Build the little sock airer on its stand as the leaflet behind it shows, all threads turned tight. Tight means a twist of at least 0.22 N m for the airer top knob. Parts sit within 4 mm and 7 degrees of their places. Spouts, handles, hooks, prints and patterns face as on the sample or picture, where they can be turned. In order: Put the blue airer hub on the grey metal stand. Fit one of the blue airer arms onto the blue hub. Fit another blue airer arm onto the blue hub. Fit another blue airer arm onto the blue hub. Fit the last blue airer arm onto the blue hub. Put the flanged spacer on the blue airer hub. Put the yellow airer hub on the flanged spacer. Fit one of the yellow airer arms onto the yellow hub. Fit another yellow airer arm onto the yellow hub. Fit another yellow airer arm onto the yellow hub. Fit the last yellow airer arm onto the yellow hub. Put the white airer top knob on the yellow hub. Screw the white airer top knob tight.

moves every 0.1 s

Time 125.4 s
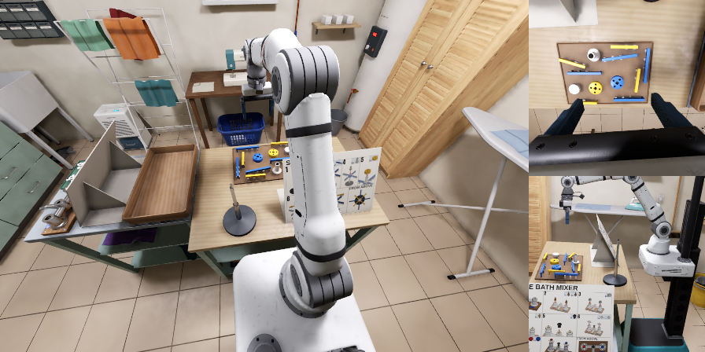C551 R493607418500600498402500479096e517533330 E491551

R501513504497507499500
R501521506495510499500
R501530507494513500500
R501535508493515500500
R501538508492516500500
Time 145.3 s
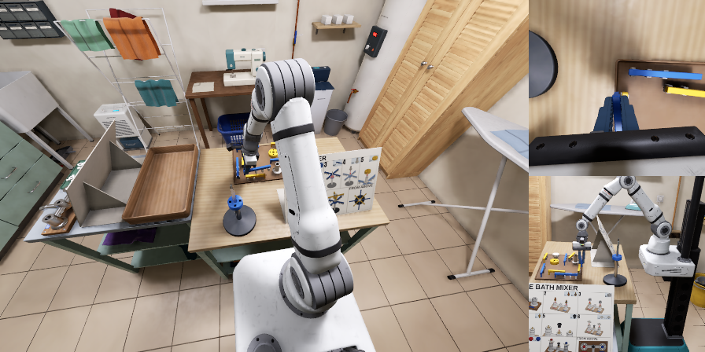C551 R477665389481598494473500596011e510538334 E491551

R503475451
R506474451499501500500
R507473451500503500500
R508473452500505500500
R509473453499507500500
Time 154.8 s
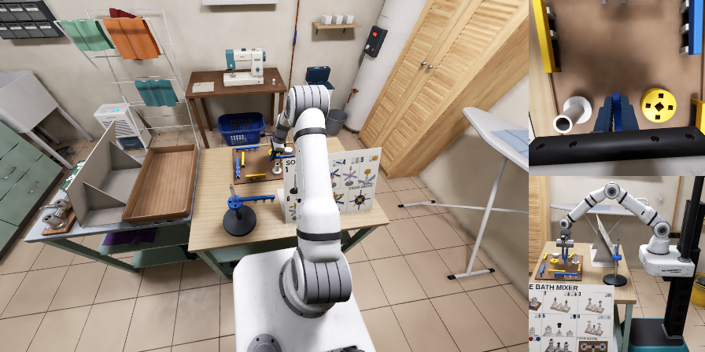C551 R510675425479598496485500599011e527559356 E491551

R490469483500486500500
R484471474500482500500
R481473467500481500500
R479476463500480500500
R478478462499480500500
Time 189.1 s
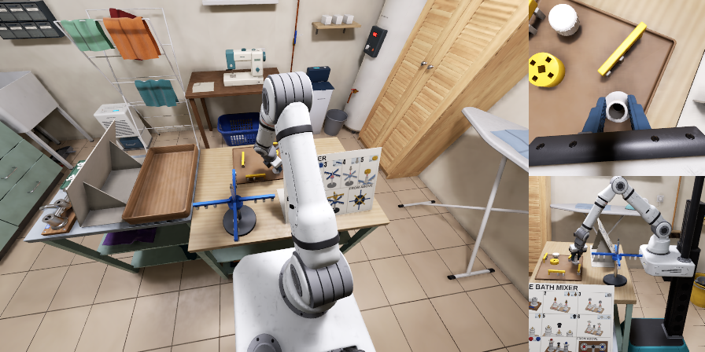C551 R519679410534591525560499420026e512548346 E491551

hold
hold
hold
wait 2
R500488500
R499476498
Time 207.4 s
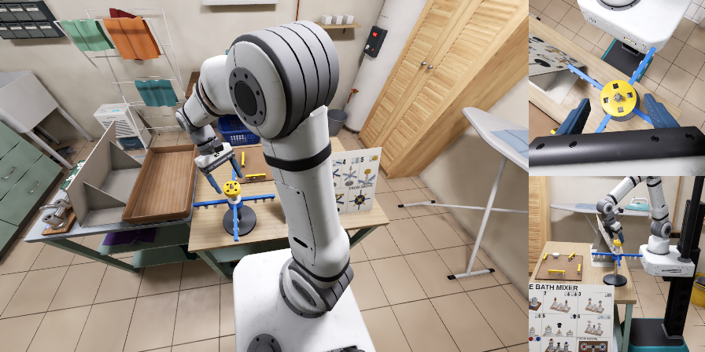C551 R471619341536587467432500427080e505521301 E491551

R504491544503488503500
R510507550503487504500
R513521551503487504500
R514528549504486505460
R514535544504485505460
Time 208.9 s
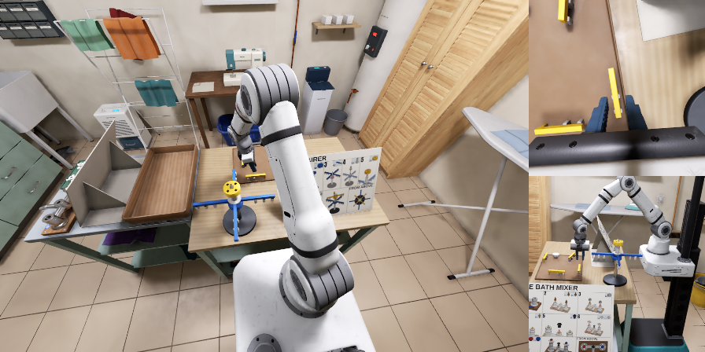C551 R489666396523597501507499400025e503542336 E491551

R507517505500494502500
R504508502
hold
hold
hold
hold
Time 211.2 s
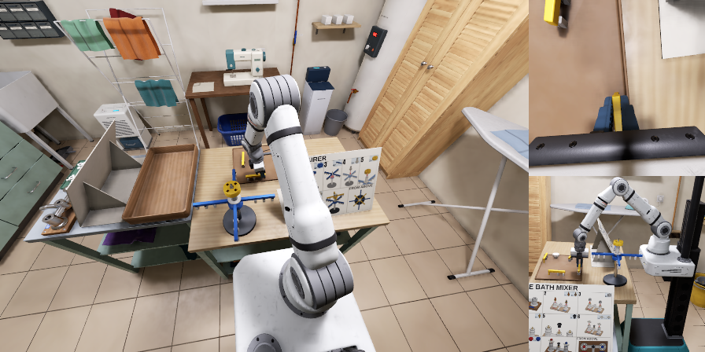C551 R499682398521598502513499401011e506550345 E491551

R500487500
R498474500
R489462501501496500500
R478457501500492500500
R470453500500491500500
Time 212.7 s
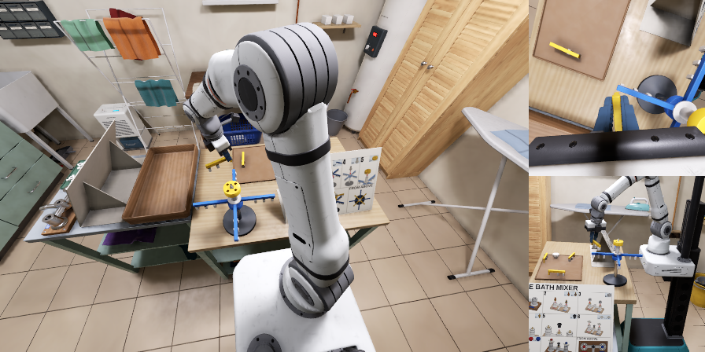C551 R464623372518598512556500417011e505522304 E491551

R488475449499487500500
R491478447500486500500
R494482445500486500500
R499486444499486500500
R503490444499487500500
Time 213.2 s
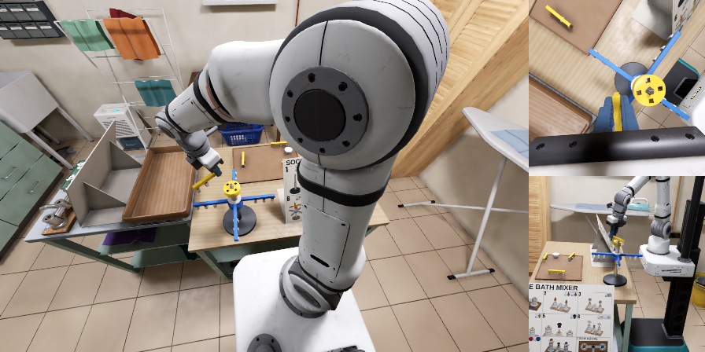C551 R461613344515598516575500434011e516515285 E491551

R507496450499489500500
R509500459499493500500
R510504473499497500500
R508505484499499500500
R505504493
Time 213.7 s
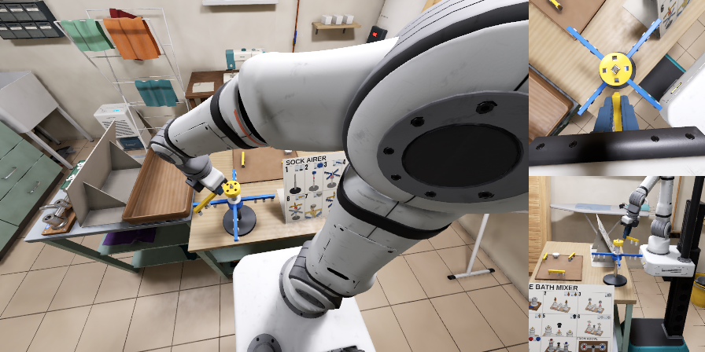C551 R465614328513598517581499441011e527513275 E491551

hold
hold
R500500500
R500500501
R503501505
R507501509
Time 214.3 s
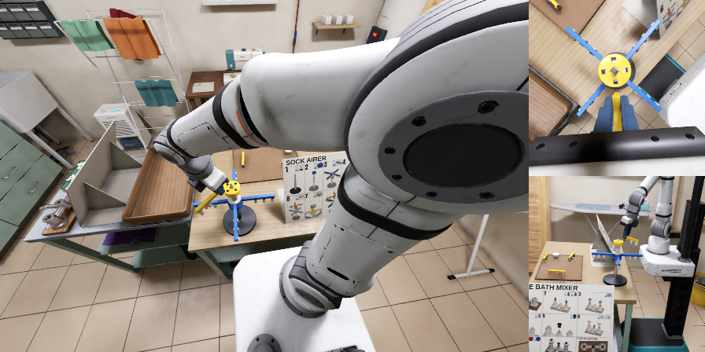C551 R466615329513598517581499441011e527513275 E491551

R508502511
R508502510
R505504507
R502505504
R500506501
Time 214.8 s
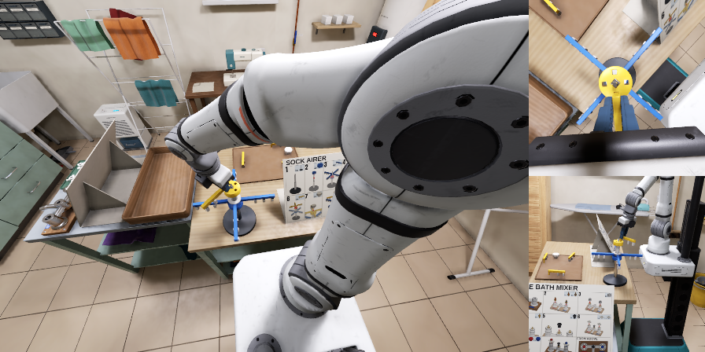C551 R469617333513598517581499441011e527513275 E491551

R500507500
R500510500501500500500
R500513500502500499500
R500516500
R501516500
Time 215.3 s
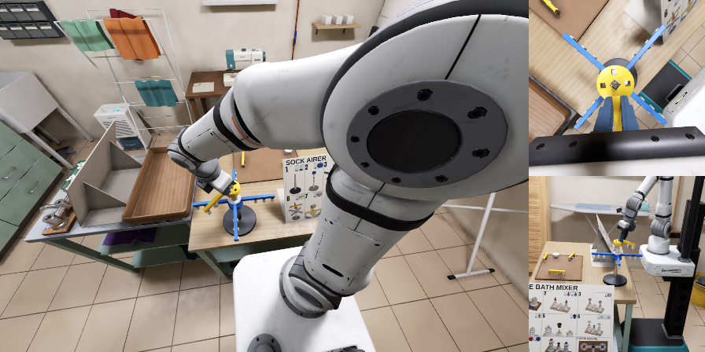C551 R469622333514597519581500441011e524513277 E491551

R501511500
hold
R501507500
hold
R501506500
R501502500
R501498500
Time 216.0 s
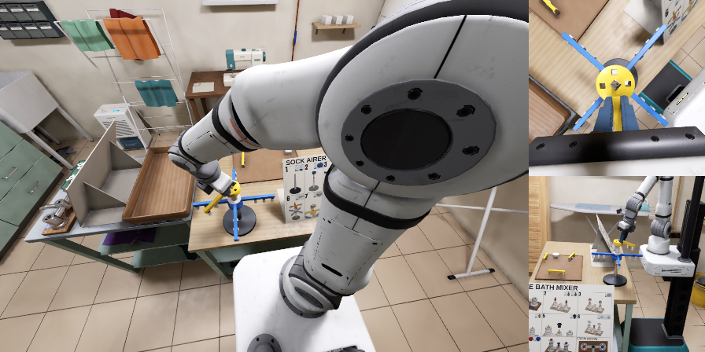C551 R469622332514597519581500441011e524513277 E491551

R501497500
hold
hold
hold
R500501500
R500502500500500500510
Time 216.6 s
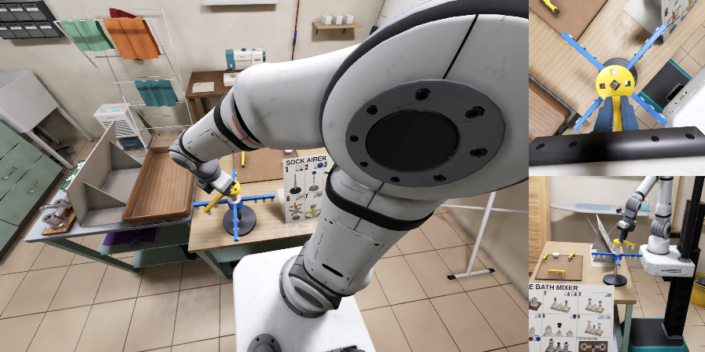C551 R469622332514597518581499441011e524513277 E491551

R500502500500500500509
hold
hold
R500498499500500500505
R499489498
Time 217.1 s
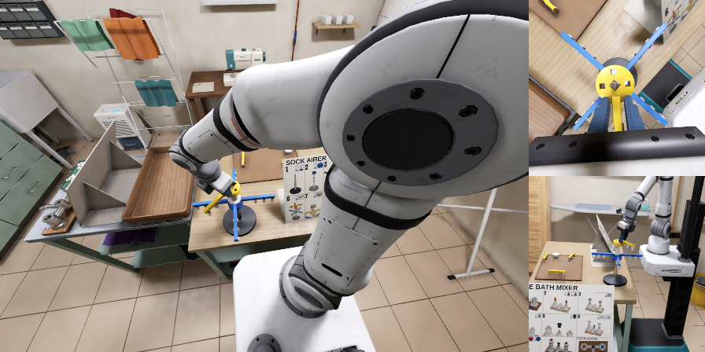C551 R469622332514597518581499441021e524513277 E491551

R497479499
R495480514
R494490532
R495504547500500499500
R497514552500499499500
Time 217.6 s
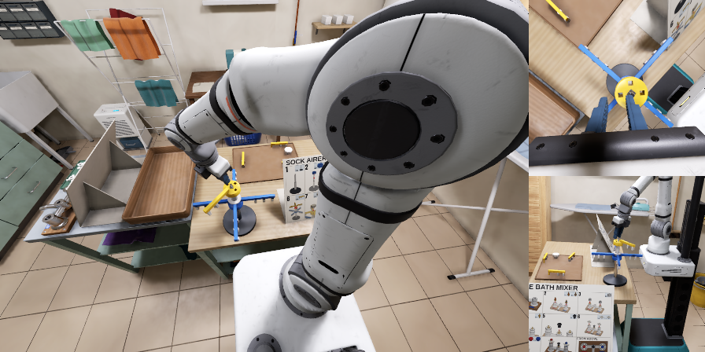C551 R467616343514597518581499441026e521514281 E491551

R499521553500497500500
R500524553501495501500
R501525552501494501500
R501526551500493500500
R502527551500492500500
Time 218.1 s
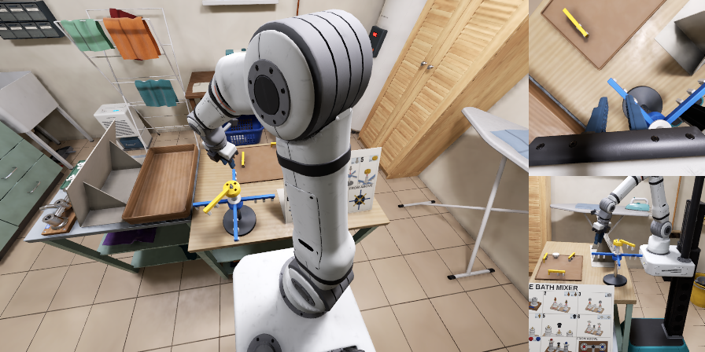C551 R466628370512598518585499448026e509519300 E491551

R502528552500490500500
R503528551501488501500
R503529550501487501500
R503530549501487500500
R503531549500486500500
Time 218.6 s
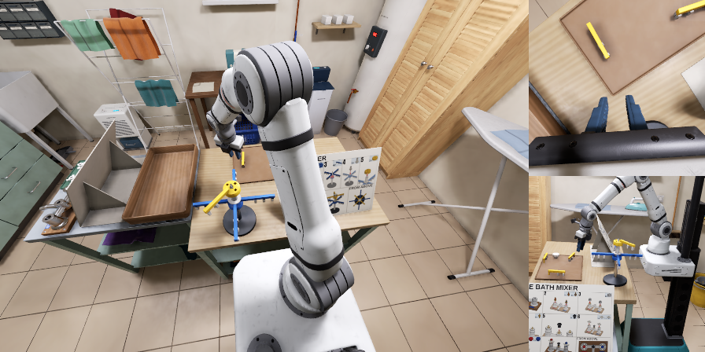C551 R468641393508598520593499464026e502530320 E491551

R503532548500484500500
R503532547500483500500
R503533546501484500500
R503534544501485501500
R502533538500486501500
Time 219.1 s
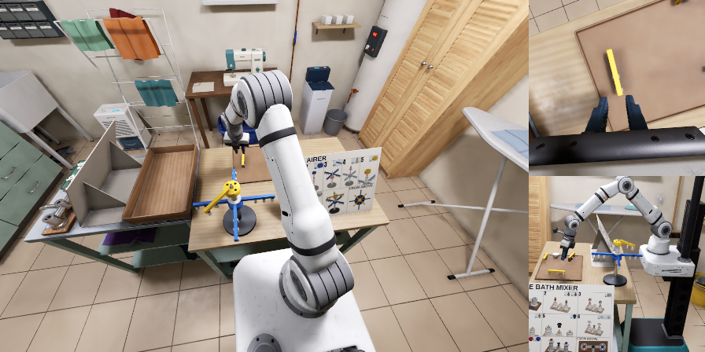C551 R469660420502598520600499493026e500547340 E491551

R501529530500488500500
R500522521500492500500
R499515514501495500500
R499508507
hold
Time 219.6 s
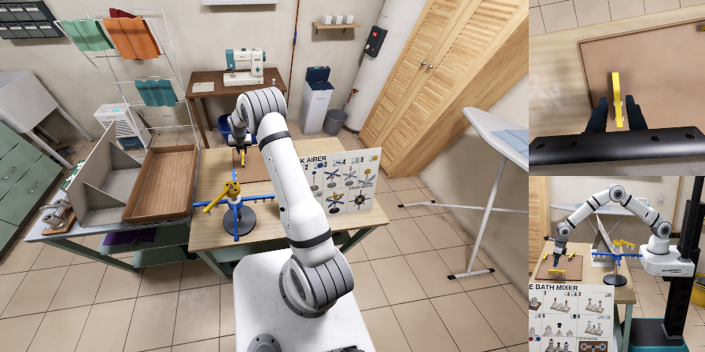C551 R469671430499598520600499506026e499558349 E491551

hold
hold
hold
R500507505
R500515510
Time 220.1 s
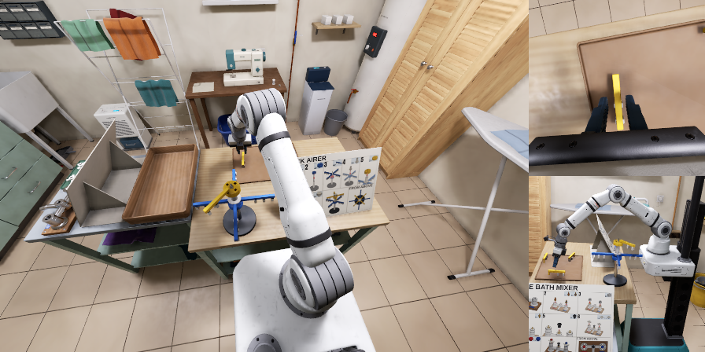C551 R469671431499598521600500506026e499559350 E491551

R500521515
R499521516
R499518513
R499514509
R500507505
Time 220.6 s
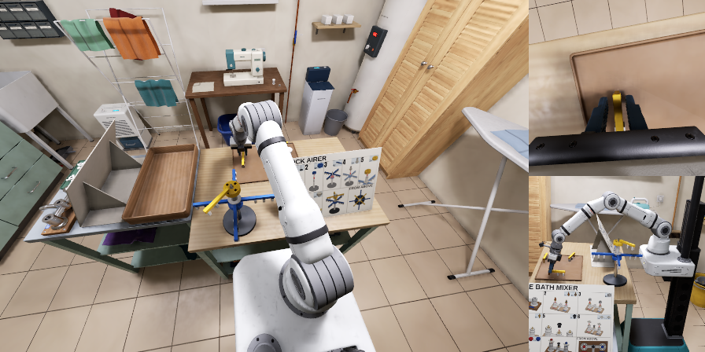C551 R469682438499598520600499506026e498570355 E491551

hold
hold
R500499500500499500474
hold
hold
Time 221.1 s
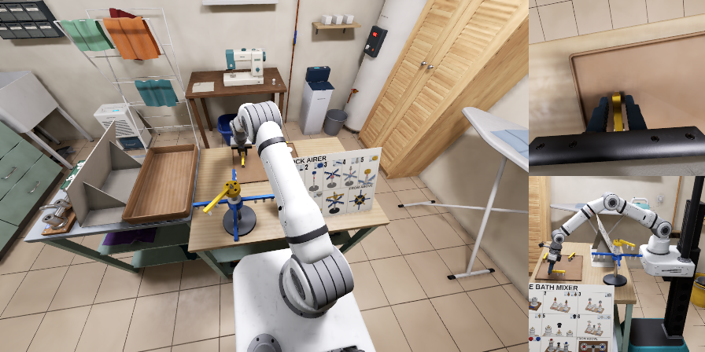C551 R469682438499598520600500507020e498570356 E491551

hold
hold
hold
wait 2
R500488499
R500476499500502500500
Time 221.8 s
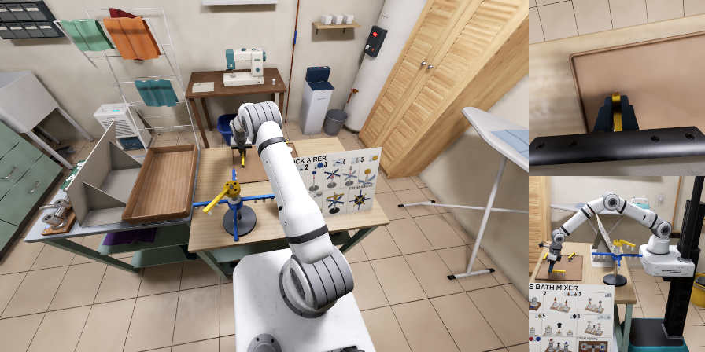C551 R469681438499598520600499507011e498569355 E491551

R500469495500507500500
R500472490499514500500
R499474485499518500500
R499475480500519500500
R498477476500519500500
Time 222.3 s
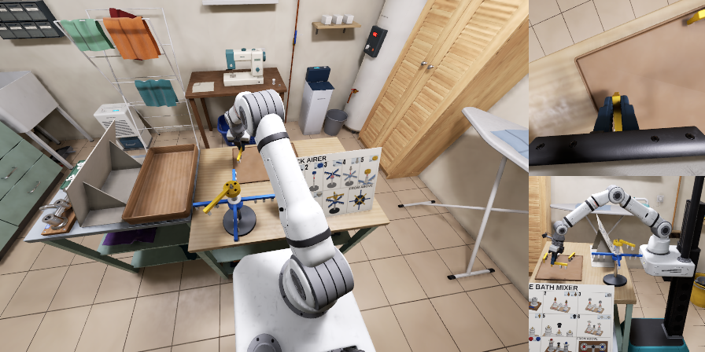C551 R469666432504598520599500483011e498559349 E491551

R498479474500520500500
R498481474500520500500
R498482474500520500500
R498482473499520500500
R498482473499520500500
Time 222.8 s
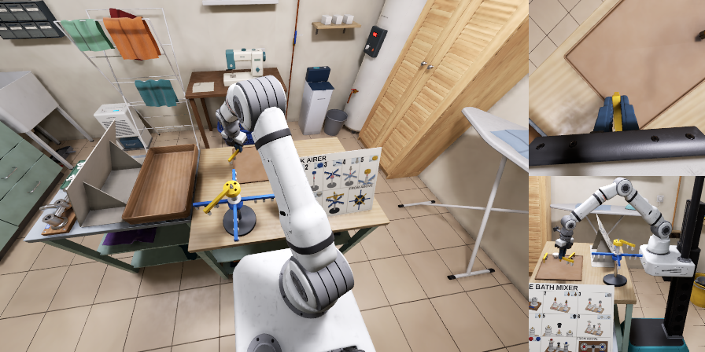C551 R468656419511598518587500450011e497548339 E491551

R497482472500520500500
R497482472500520500500
R497482472499520500500
R498482472499520500500
R497482471500519500500
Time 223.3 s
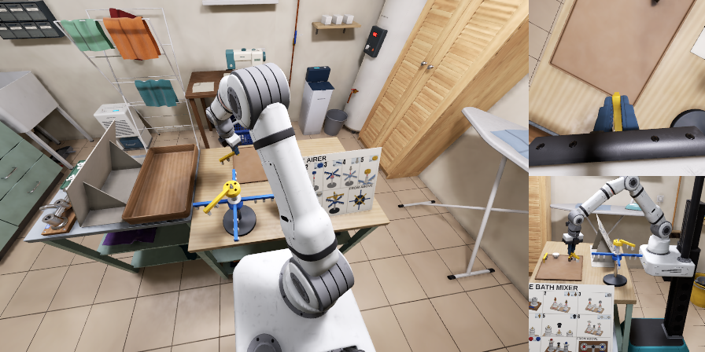C551 R466647405516598513563500422011e497539330 E491551

R497482470500519500500
R497482470500520500500
R497482471499520500500
R497481470499520500500
R496481469499520500500
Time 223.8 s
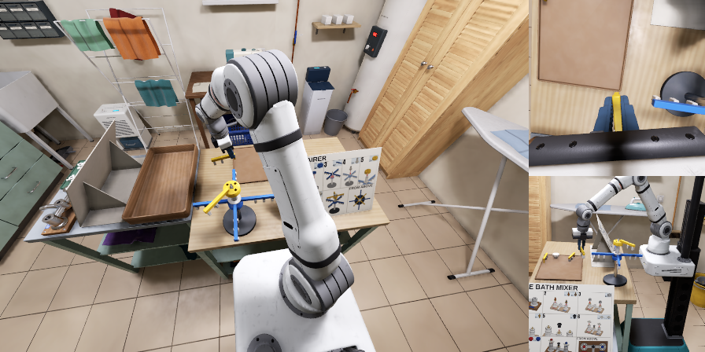C551 R465637389520598507532500405011e499532320 E491551

R496480469500520500500
R497480469500520500500
R497480468499520500500
R497481468499519500500
R496481468499519500500
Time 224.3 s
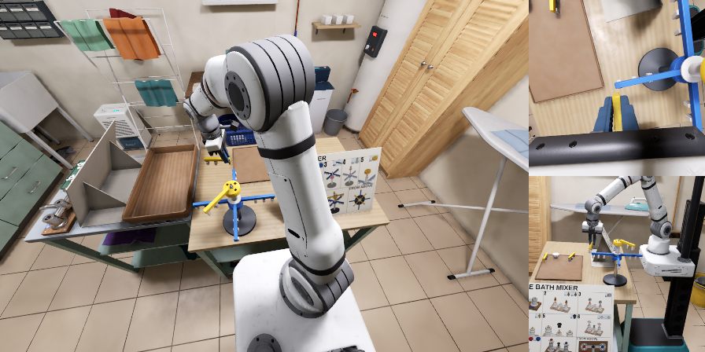C551 R463627373521598499497500400011e502525310 E491551

R496480468500520500500
R497480467500520500500
R497480467499520500500
R498482468499519500500
R499483469499519500500
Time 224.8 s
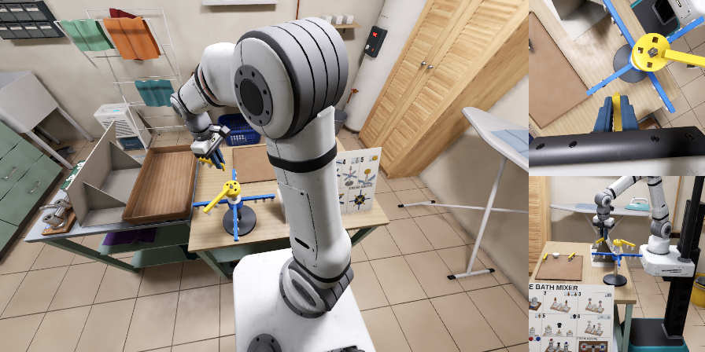C551 R461617356520598492462500407011e507520299 E491551

R501487471499517500500
R502492475500515500500
R503498483500511500500
R504501490499507500500
R503502496499503500500
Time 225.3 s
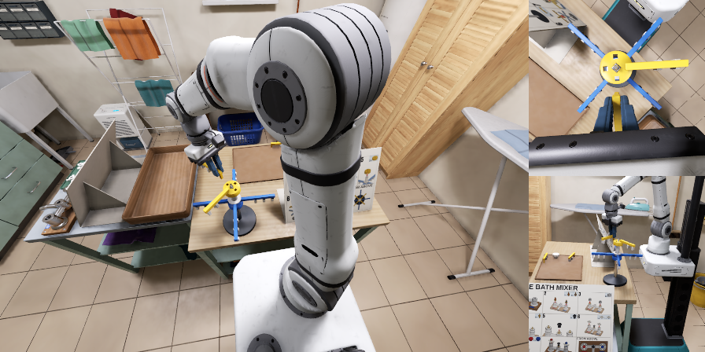C551 R463614345518598487442500419011e511517293 E491551

hold
hold
hold
R504500496
R508502493
R510502491
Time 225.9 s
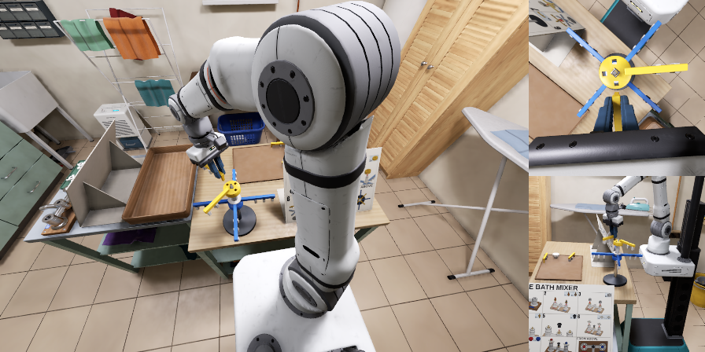C551 R464614343518598487441500419011e513517291 E491551

R510503492
R507504495
R503505498
R500506500
R500508500
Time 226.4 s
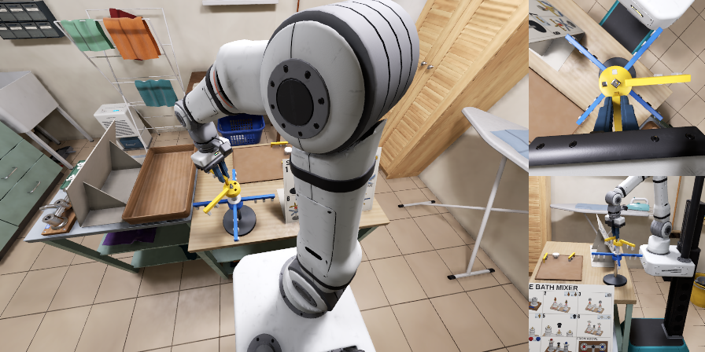C551 R467617341518598487441500419011e514516290 E491551

R500510500500499499500
R500513500499499499500
R500515500499500499500
R500516500
R500512499
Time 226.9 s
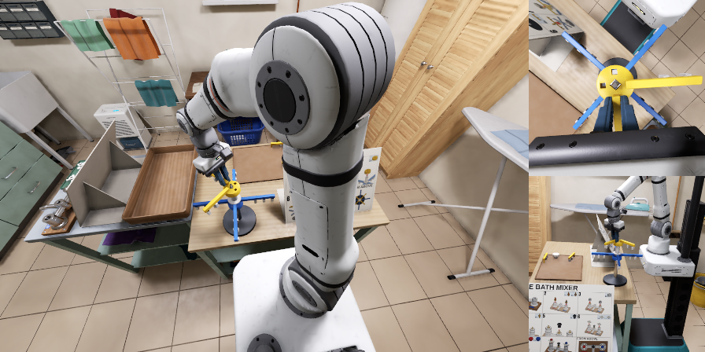C551 R467622341519597486442500419011e511517293 E491551

hold
hold
R500502499
R500497499
hold
R500497499
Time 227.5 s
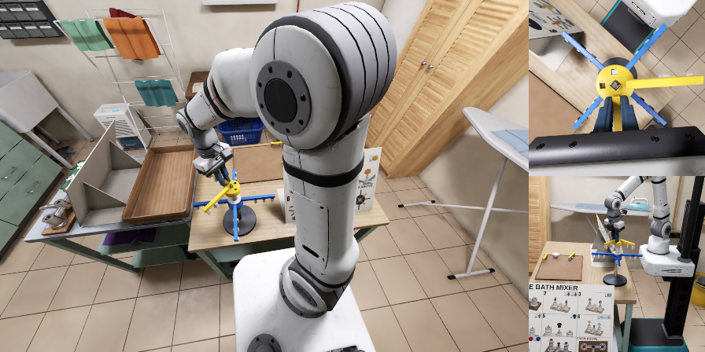C551 R467622341519597486442500419011e512517292 E491551

hold
hold
R500501500
R500502500500500500510
R500502500500500500509
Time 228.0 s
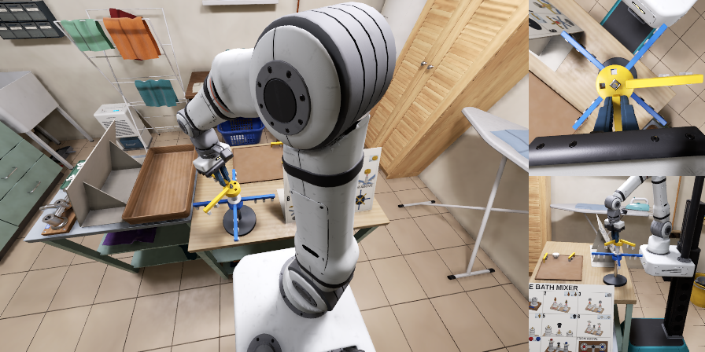C551 R467622341519597486442500419011e512517292 E491551

hold
hold
R500498500500500500506
R498488501
R498479505
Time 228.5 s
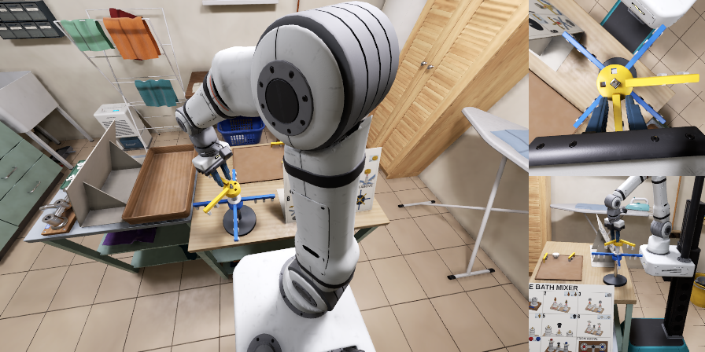C551 R467619342519597486442500419026e512517292 E491551

R509484518
R523498531
R533513539500499500500
R536521539500497500500
R536526538500496500500
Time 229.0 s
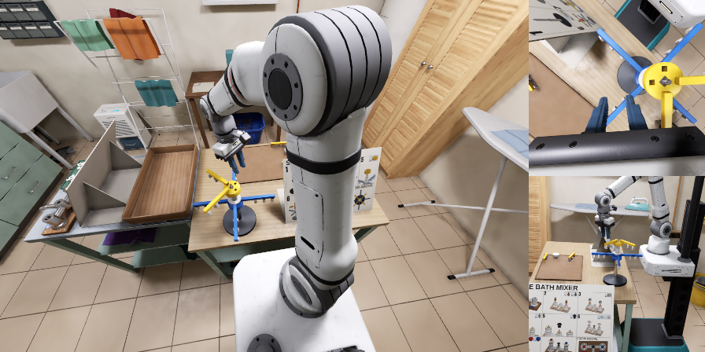C551 R480622358519597486444499417026e514518298 E491551

R536528538501496500500
R537529538501495500500
R537529538501493500500
R536529538501492500500
R536529539501491500500
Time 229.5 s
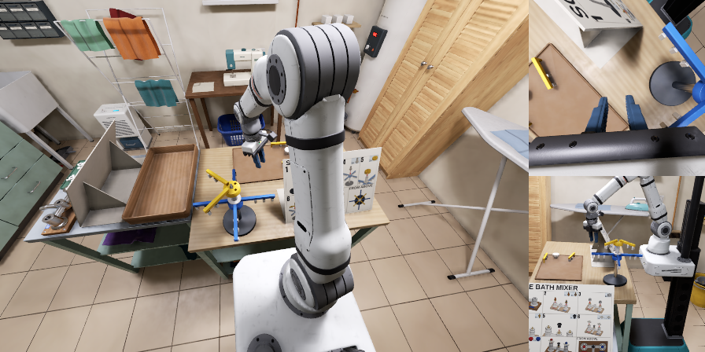C551 R497636376519597488452499412026e515523313 E491551

R536528539501490500500
R536528539501489500500
R536528539501488500500
R536528539501488500500
R536528539501488500500
